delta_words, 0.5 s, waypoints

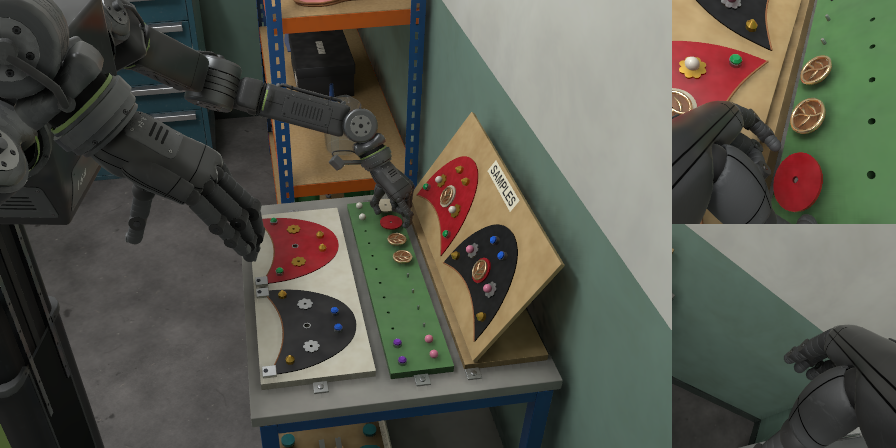R -127 377 490, 0 100 0, 100 0 -5, 81, tips 13 -10 103, 18 89 104, 3 90 105, -11 90 102, -24 88 86. L 92 908 1218, 0 100 0, -74 0 67, 40, tips 13 -4 98, 13 -75 98, 5 -37 62, -9 -34 56, -18 -33 50. Base. Camera 923, -1 60 80, 100 2 0

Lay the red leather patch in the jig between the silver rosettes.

R right 0 L down 16 near 1 close 14t500490492i500510493m500500500r500500500l500500500 B500500500
